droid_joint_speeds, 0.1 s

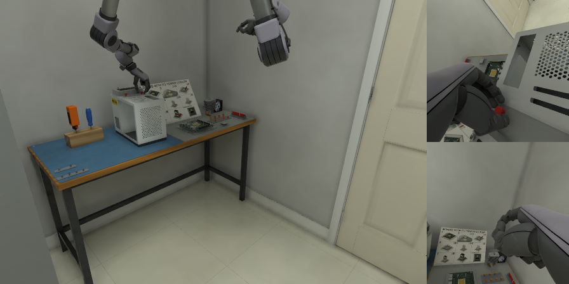R joints -7 21 136 62 -65 -6, 418 -141 1331, 13 60 -79, 75 46 47, 0, tips 33 78 95, 26 110 121, 5 40 64, -11 38 58, -27 36 55. L joints 6 33 70 64 -68 -88, 417 469 1023, 7 16 -98, -42 90 12, 20, tips 15 -29 125, 22 -64 125, 5 -64 125, -11 -40 66, -27 -37 59. Torso joints 802. Base. Camera -925 -478 1353, 87 31 -38, 34 -94 1

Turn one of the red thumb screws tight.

[0.00, 0.01, 0.00, 0.00, 0.00, 0.00, 1.00, 0.000, 0.000, 0.000, 0.000, 0.000, 0.000, 0.000, 0.000, 0.000, 0.000, 0.000, 0.000, 0.000, 0.000, 0.000, -0.64, -0.14, 0.61, -0.95, 1.32, 2.29, 0.79, 0.000, 0.000, 0.000, 0.000, 0.000, 0.000, 0.000, 0.000, 0.000, 0.000, 0.000, 0.000, 0.000, 0.000, 0.000, 0.000, 0.000, 0.000, 0.00]
